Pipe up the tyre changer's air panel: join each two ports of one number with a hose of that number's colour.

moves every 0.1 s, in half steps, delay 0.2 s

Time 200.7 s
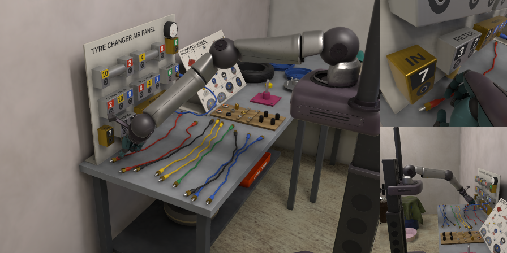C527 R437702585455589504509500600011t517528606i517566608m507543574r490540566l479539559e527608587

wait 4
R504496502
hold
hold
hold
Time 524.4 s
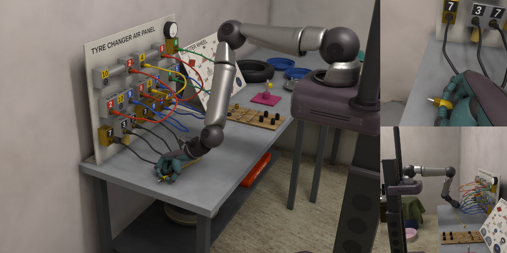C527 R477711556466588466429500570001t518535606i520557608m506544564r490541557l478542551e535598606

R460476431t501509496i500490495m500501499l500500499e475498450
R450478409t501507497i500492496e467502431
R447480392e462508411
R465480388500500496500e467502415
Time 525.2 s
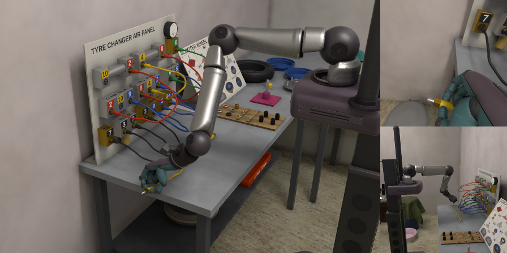C527 R467704528470589465428503570002t517534606i518557608m506545563r490543555l478542550e527597588

R594408483511528471500t501509496i502491495e502428483
R590404487512534470500t501511495i502489494e503432482
R584398486513536474500t502512494i502488493e504440479
R576390479513540479500t502514493i502486492
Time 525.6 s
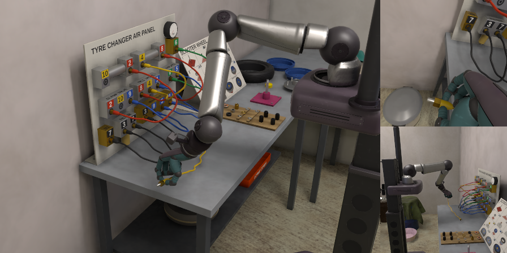C527 R480692522478593471437510577002t517534606i519557608m506545563r490543555l478542550e526585583

R565386476514542485500t503515492i503485491
R552382470516544491500t503516491
R539382468515544498500
R528384481513544506500
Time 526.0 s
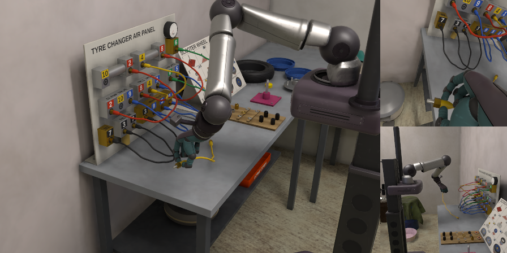C527 R494671519486598483461510591002t517534606i520556608m506545563r490543555l478542550e526574578

R522392506510542513500
R515412542506538522500e528428500
R506438582500532528500e537426536
R490464610498526529500
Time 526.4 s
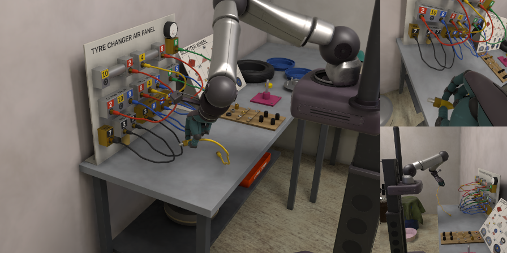C527 R499652517479598495485502599001t517535606i519557608m506545563r490543555l478542550e528564571

R469484622498522524500
R446498619498520517500t502511495i501489494
R431506612501522509500t502507497i501493496
R419510604502522503500
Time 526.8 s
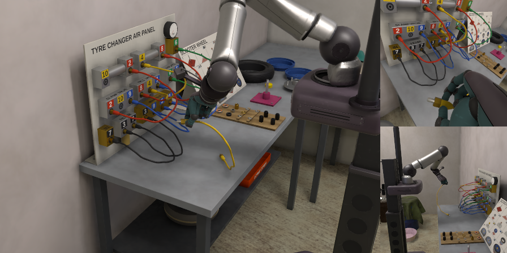C527 R496646532464593498499502600001t517535606i519557608m506545563r490543555l478542550e535553579

R415512600502522499500
R410512596501522497500t501508496i501491495e492534530
R409514594502522496500t501507497i501492496
R409516594504524495500t501509496i502491495
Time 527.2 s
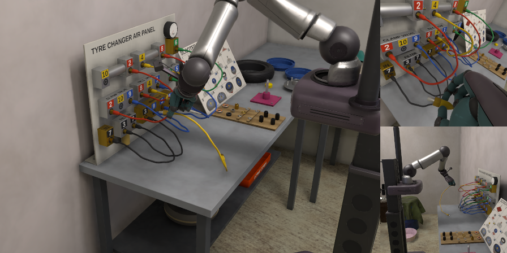C527 R481648553462592504514501599002t518534606i519557609m506545563r490543555l478542550e537554588

R412520595507524496500t501508496i502491495
R418522594512524500500t501510495i502490494
R430530594519524505500t501511494i501488493
R438538589526526508500t501513494i501487492
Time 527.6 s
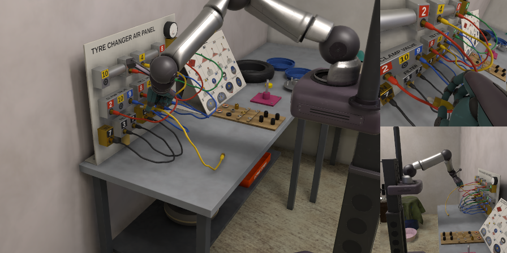C527 R465651570466593512528498596002t518534606i519557609m506545563r490543555l478542550e534562590

R446546582530526512500t501514493i502486491
R451546570528522512500t502516492i503485490
R455542554519518510500i500485490
R465528536510512506500
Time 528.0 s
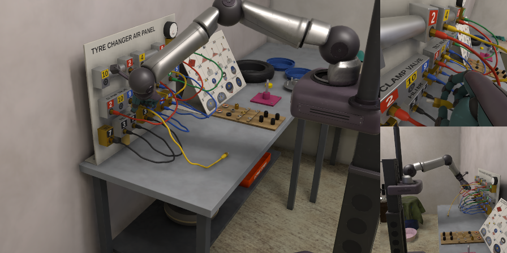C527 R453658586465589530543486589002t517534606i521557608m506545563r490543555l478542550e529573585

R482514517i503485491
R495504507t502514493i503487492
R503500501501500502500t502509496i502491495
R503498501t501507497i501493496
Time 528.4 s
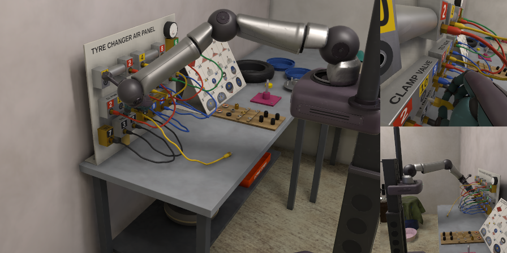C527 R447663593465585538549482585002t517534606i519557608m506545563r490543555l478542550e525583580

hold
R501498502499504503500
R500500504499510503500
R499500505499512503500
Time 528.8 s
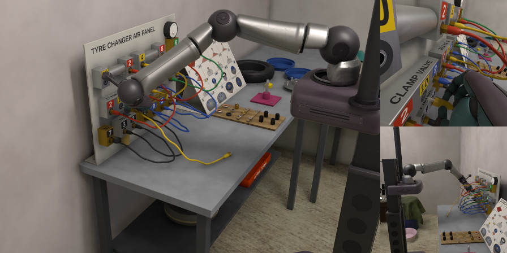C527 R447663593464585539549482585002t518534606i518557608m506545563r490543555l478542550e525584579

R496500505
R496496505
R496496505
R494496506
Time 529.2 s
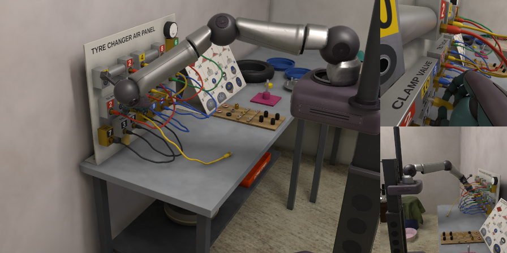C527 R446663594466585541554483582002t518534606i518557608m506545563r490543555l478542550e524586578

R494496506
R493494504
R495490503
R492488507t501508496i501491496
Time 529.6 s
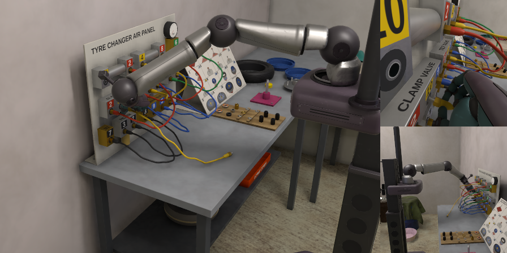C527 R445663594466585541554483582002t518534606i518557608m506545563r490543555l478542550e524587577

R489490509t502510495i502490494
R484492512t502511494i502488493
R478494515t503513494i503487493
R478494515t503514492i503486492
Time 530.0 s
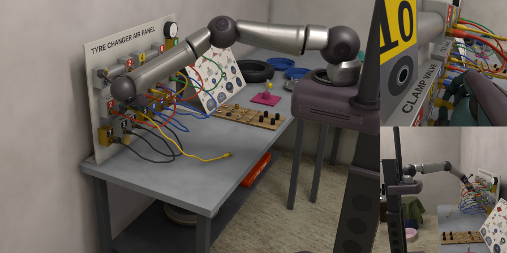C527 R443662594466585540554483582002t517534606i518557608m506545563r490543555l478542550e524588576

R477494516t504515492i503484491
R476494514
hold
R488494507
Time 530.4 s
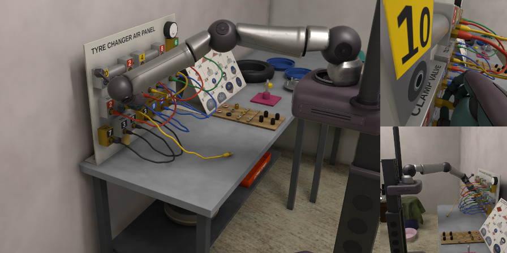C527 R441662596466585540555483582001t515535605i519558608m506545563r490543555l478542550e524590574

R498494504
R505494501
R512494497
R514494496
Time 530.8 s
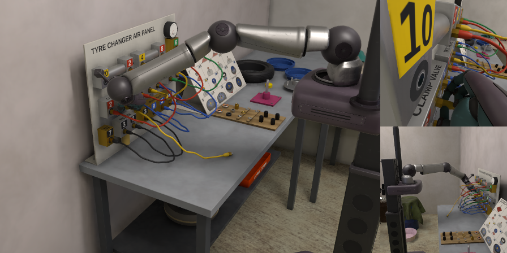C527 R441662596466585541555483582001t515535605i519558608m506545563r490543555l478542550e524591574

hold
hold
hold
R504496500
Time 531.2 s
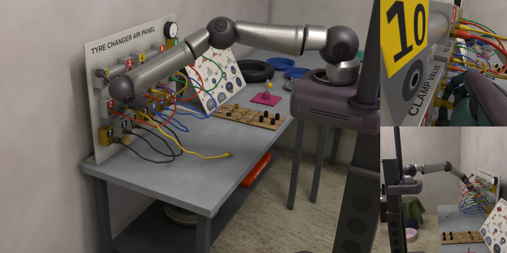C527 R442662595466585541554483582002t517534606i520557609m506545563r490543555l478542550e524588576

hold
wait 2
Rt502514492i501486491
Rt501506497i500494497
Rt500499500i499500500
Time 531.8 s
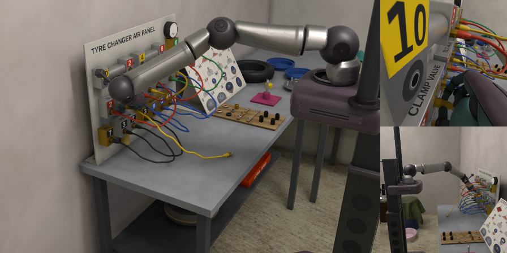C527 R442662595466585540554483582002t517534607i520557609m506545563r490543555l478542550e524589576

Rt500497501i500503500
Rt500495500i500504499
Rt500492500i499509498m500499504r500498504l501498502
Rt500492501i498507499m500498507l501498505
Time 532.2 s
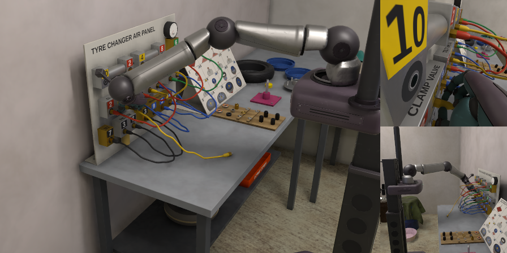C527 R442662595466585541554483582004t517533607i519559610m506545563r490543555l478542550e524588576

Rt500492501i498504500m500498507r500498507l500499504
Rt500494500i499500500m500499507r500500504l500499506
Rm500500505r500500504
Rt501495500l501499504
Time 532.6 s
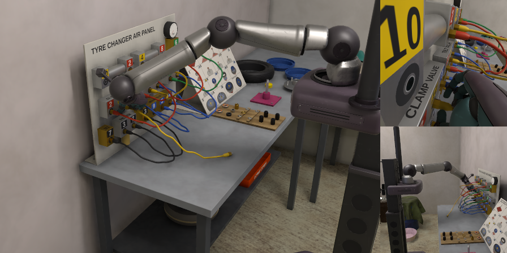C527 R443661596466585540554483582012t517528607i518566608m506543569r490541560l478540554e524588576

Rt501495500r500500502
R502498496t501495500r500500502
R512492489498500501500t501495500r500499502
R524482477495502503500
R544468461491506508500r500499502
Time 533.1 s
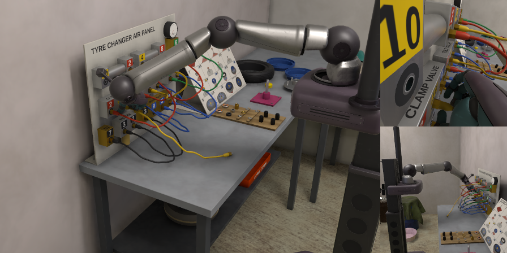C527 R443662596465585540554483582013t517527605i518566608m506543574r490541564l479539559e524588576

R562454443485510513500r500500501
R575444438479514519500
R580438438475520524500t500504501
R581440444472524528500t500506501
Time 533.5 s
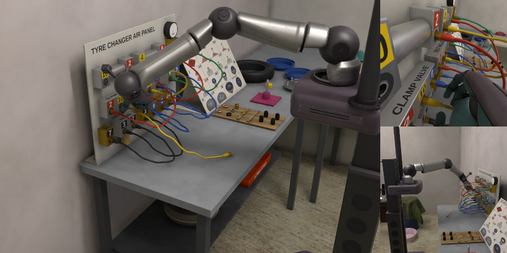C527 R448657590463585537557489582017t518523605i518566608m506543574r490540567l479539559e526580580

R578446448472528528500
R583454456476532526500
R590460464479536524500
R602470476484542521500
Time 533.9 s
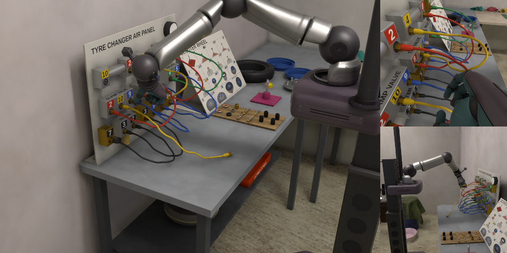C527 R461648579454584529567511574012t518527606i518566608m506543574r490540567l479539559e532566589

R609482485487544517500
R614494497488546511500
R616506505488548507500
R615516512490548503500e532492546
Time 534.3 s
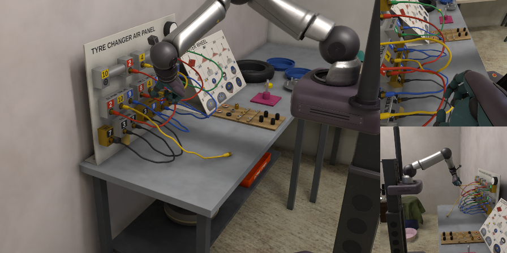C527 R477642574450580532579528555012t518528606i518566608m506543574r490540567l479539559e538557596

R616526516491548501500
R613534520491548501500
R613538523492550498500
R609544525491550496500
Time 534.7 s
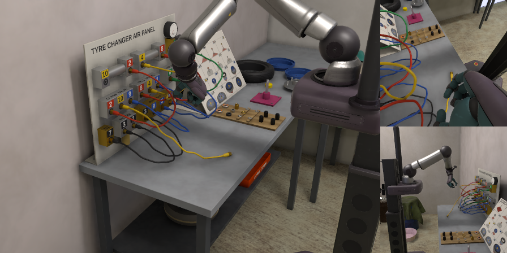C527 R494644575455580539588533533012t518528606i518566608m506543574r490540567l479539559e544555603

R604548528491548496500
R597552532488546495500
R592554535488546495500e541526562
R584556537485546495500e545532566
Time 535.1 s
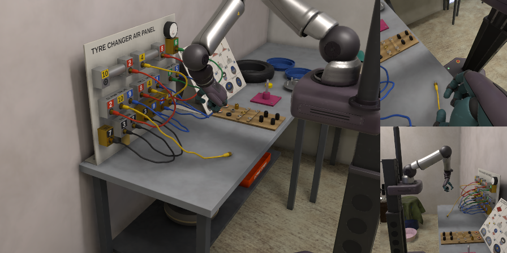C527 R516652580470583547594533501012t518528606i518566608m506543574r490540567l479539559e550555612

R578558538485546495500e546538564
R568560537484546493500
R558562536484546493500
R544564532487546494500
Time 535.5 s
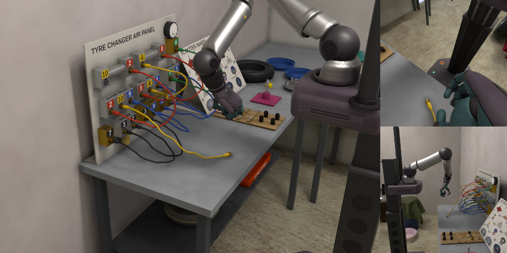C527 R531662586486588546591529472012t518528606i518566608m506543574r490540567l479539559e557560623

R533566529487546494500
R518570524489546493500
R506572522488546491500
R490574515490544490500
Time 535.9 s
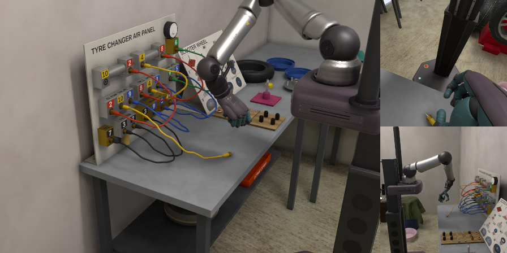C527 R539672591500591541583523449012t518528606i518566608m506543574r490540567l479539559e564568632

R476574511489544488500
R452574498490538483500e470600496
R433574488492528474500
R435572484497516471500
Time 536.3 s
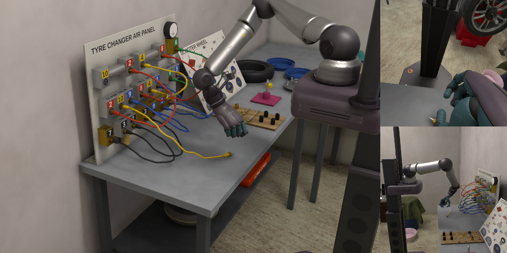C527 R540687595518593531564513424012t518528606i518566608m506543574r490540567l479539559e566580636

R455566489501506474500
R479546496504502484500
R495524499502500492500
hold
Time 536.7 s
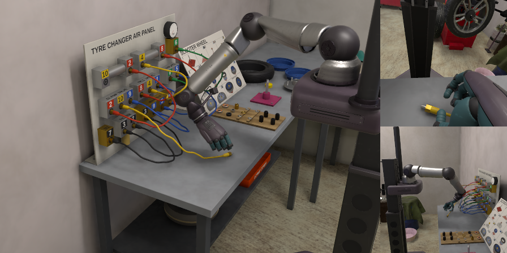C527 R530699593536590525555501416012t518528606i518566608m506543574r490540567l479539559e555598630

hold
hold
R506504503499498505500
R511510507496496509500
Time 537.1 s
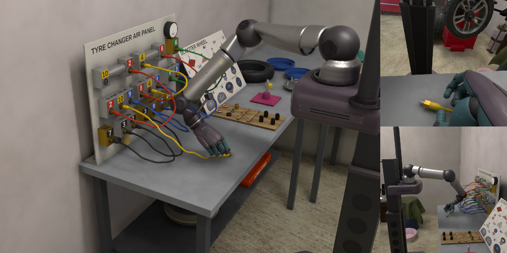C527 R529702593540588526555500416012t518528606i518566608m506543574r490540567l479539559e552602627

R520524514491496512500
R525532515491496512500
R526536513492496509500
R519530510
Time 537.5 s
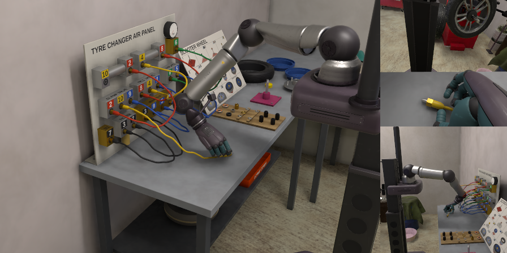C527 R531705594535591524556500417012t518528606i518566608m506543574r490540567l479539559e554602629

R514520504498498504500
hold
hold
R502498499
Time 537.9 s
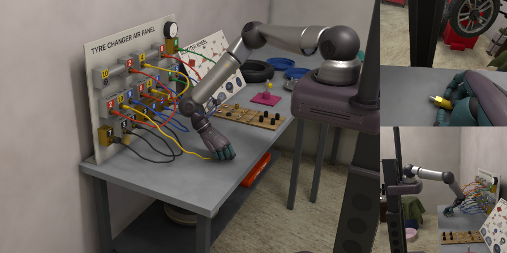C527 R534710595531592522557500418012t518528606i518566608m506543574r490540567l479539559e558604631

hold
Rt500502500i501495500
hold
Rt500502500i500495500
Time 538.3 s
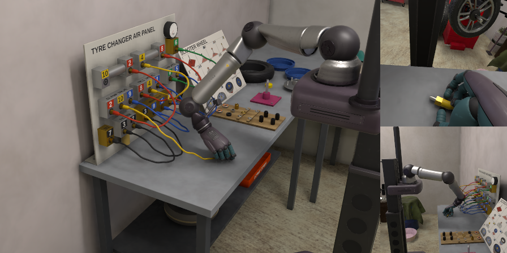C527 R534710595531593522558500418012t518528606i518566608m506543574r490540567l479539559e558604631

Rt500503500i500495500
Rt500503500i500495500
Rt500503500i501495500
Rt500501499i500497499r500500499
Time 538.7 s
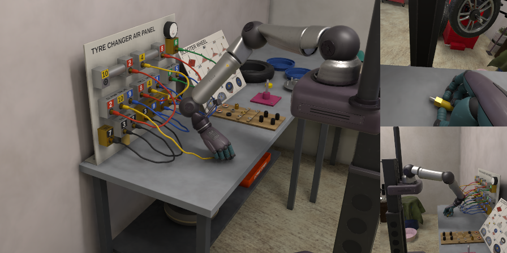C527 R534710595531593522558500418005t518532607i518559608m506543574r490540567l479539559e558604631

Rt501507496i502493495m500500498r500500497l500501498
Rt501512493i502488492m500500497l501500497
Rt502514492i503487491m500500497r500500497l501500497
Rt502515492i503485491m500500497r500500497l501500497
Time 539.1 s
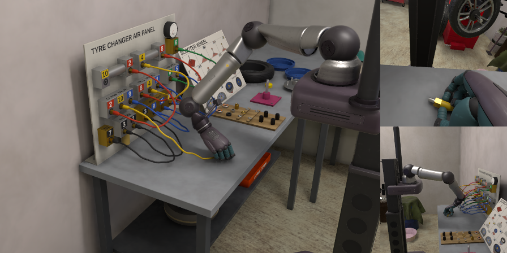C527 R534710595531593522558500418002t518533606i519557608m506543573r490540565l479539558e558604631

Rm500500497r500500497
Rm500500497r500500497l500500498
Rm500500497r500500497l500500498
hold
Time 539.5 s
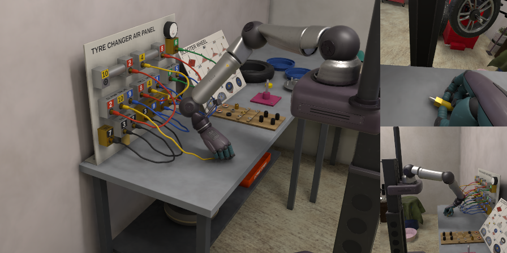C527 R534710595531593522558500418001t518534606i519557608m507543569r491540562l480539555e558604631

Rm500500497r499501497l500501498
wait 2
R506482499503500505500m500501498r500501499l500501499
R512460497505498513500
R523432491508492521500
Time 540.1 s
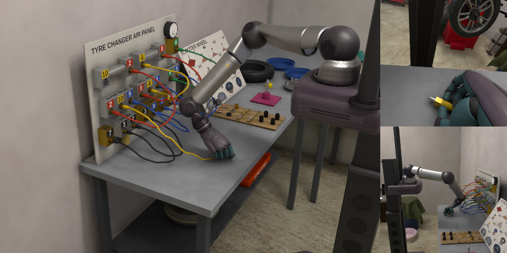C527 R534710595531593522558500418001t518534606i519557608m507543565r490541557l479540552e558604631

R532412484508482526500m500501499r500501499l500501499
R533404477510472522500
R524404470512464516500
R503410468513460511500
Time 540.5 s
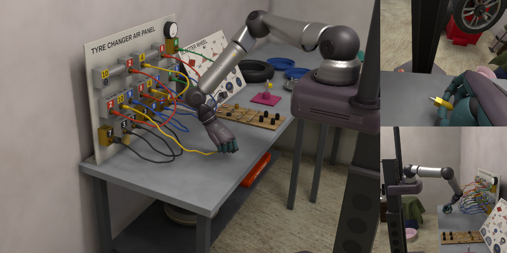C527 R536701594520594526561509421002t518534606i519557608m507545563r490542557l478541551e562593635

R485416470513458506500
R468424472513456506500e463446459
R459430473512456505500
R453436474511456507500
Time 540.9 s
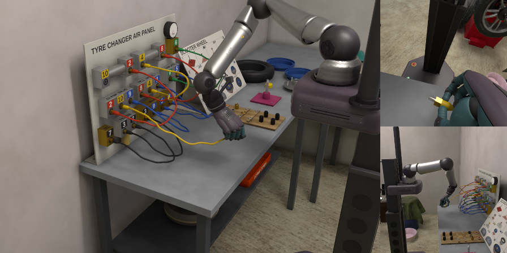C527 R537685590505593536576520438002t518534606i519557608m507545562r490542556l478542551e561576632

R450440473509456508500
R445442472508454509500
R436442470508454509500
R427444470509456508500
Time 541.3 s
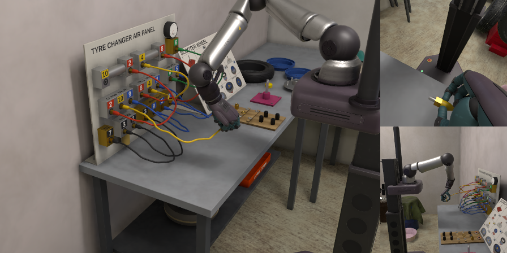C527 R529673585490590542588527462002t518534606i519557608m507545562r490542556l478542551e554568624

R420444470509456508500
R414444471512456509500
R410442471512456509500
R404442474514456508500
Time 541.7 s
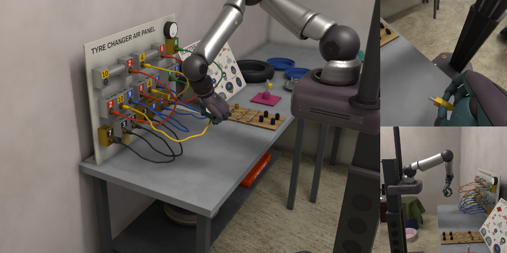C527 R515663580474587541594533488002t518534606i519557608m507545562r490542556l478542551e548562615

R401444476513456506500
R399446485512456505500e475492452
R400446491511456503500e479496459
R404446498509454499500e484498468
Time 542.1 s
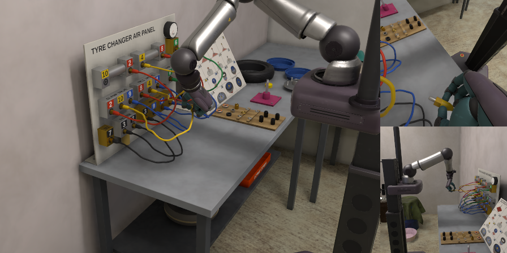C527 R498654575460583539592537516002t518534606i519557608m507545562r490542556l478542551e543559605

R409448502508454498500
R412450504505454497500
R415452505504454495500
R417454504503454494500
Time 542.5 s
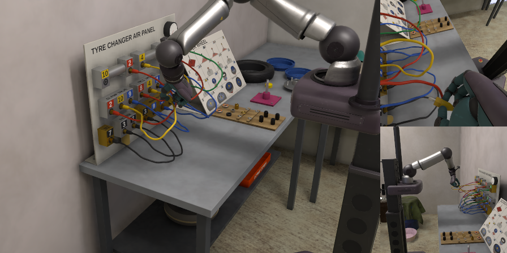C527 R480644574450581531584535542002t518534606i519557608m507545562r490542556l478542551e540558599

R416454502503456489500
R410456501504456486500
R404462502504458484500
R397474506507460484500
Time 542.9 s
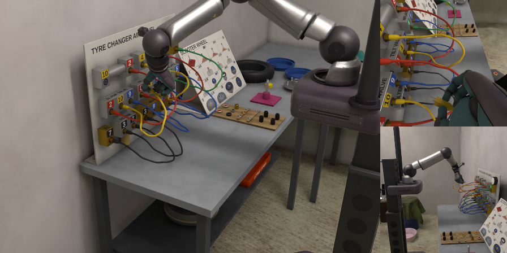C527 R465636574447583519571531564002t518534606i519557608m507545562r490542556l478542551e538557596

R398488511507464484500
R411502517506470487500
R432512518504480491500
R461512516502488496500
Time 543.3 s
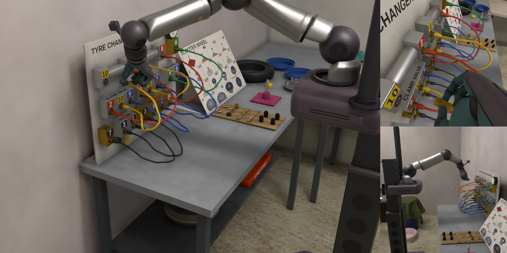C527 R447632574453588509556522580002t518534606i519557608m507545562r490542556l478542551e533562587

hold
hold
R503498501501500502500
hold
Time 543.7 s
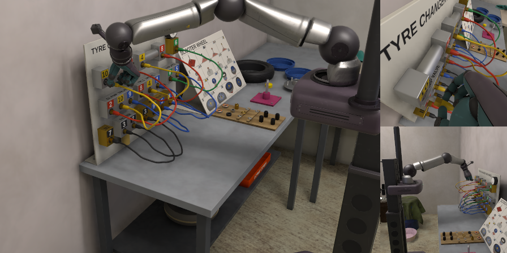C527 R437634577456590506549518585002t518534606i519557608m507545562r490542556l478542551e529569582

hold
R504500502501500502500
R503502505501498502500
R500502507
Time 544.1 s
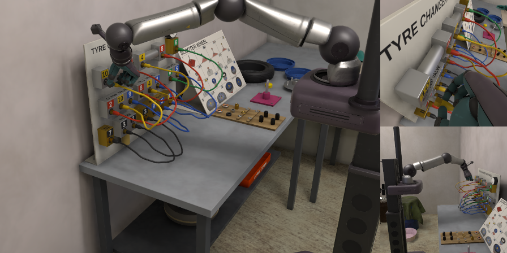C527 R437634577456590507549517585002t518534606i519557608m507545562r490542556l478542551e529569582

R497500506
R494498506
R494498506
R496496505
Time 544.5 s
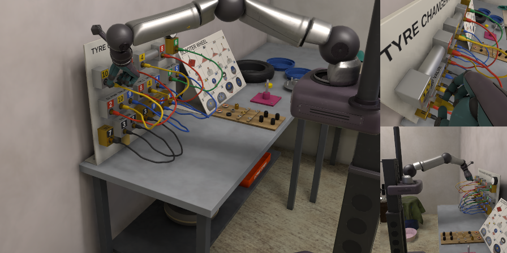C527 R437634577455589507548517586002t518534606i519557608m507545562r490542556l478542551e529569582

R497496506
R495494507
R493494508
R489494509
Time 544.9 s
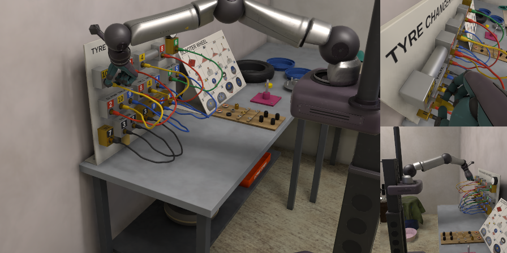C527 R435634578455589507548517586002t518534606i519557608m507545562r490542556l478542551e528570581

R485494511
R482494513
R480494514
R477494516
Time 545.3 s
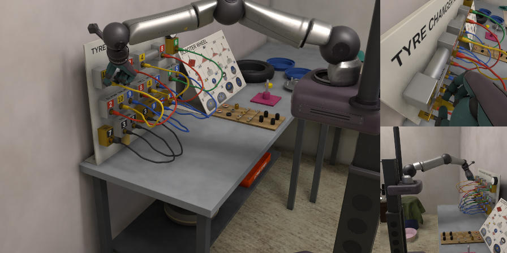C527 R434634579456589507548517586002t517534606i518557608m507545562r490542556l478542551e528571580

R472494516
hold
R481494511
R489496509
